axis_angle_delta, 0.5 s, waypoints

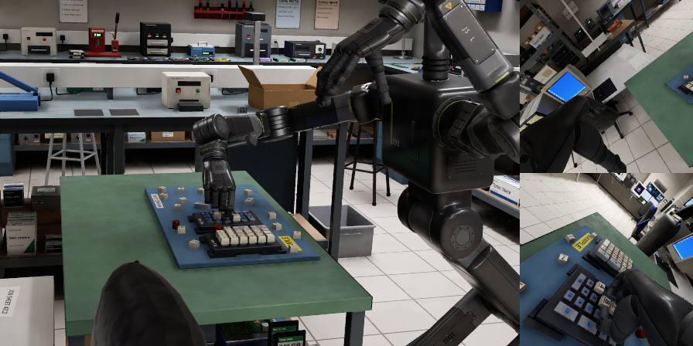R 517 -74 38, 0 0 -100, -1 100 0, 8, tips 18 30 107, 18 62 108, 7 45 62, -10 42 56, -22 42 51. L 420 443 412, 0 0 -100, -100 0 0, 96, tips 15 12 123, 21 -106 124, 4 -106 125, -13 -107 122, -28 -104 102. Base. Camera 909 1575 589, -27 -93 -25, -96 27 4

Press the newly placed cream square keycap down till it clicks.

right position: 0.3 -2.3 1.4; rotation: -1.00 -0.07 0.00 3.6; gripper: 1.4; thumb: 0.0 -0.4 0.0; index: -0.1 0.6 0.0; middle: 0.0 -0.2 1.0; ring: 0.0 -0.2 0.9; little: 0.0 -0.2 0.6
left rotation: 0.86 -0.50 0.01 0.1
base: 0.0 0.0 0.0
